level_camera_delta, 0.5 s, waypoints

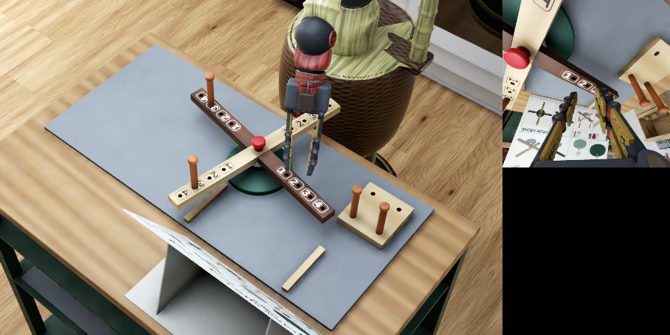R 107 1340 1124, -10 85 -52, 98 1 -17, 36. Camera 2346, 0 77 64, 100 0 0

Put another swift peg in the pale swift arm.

R623534473503490499500
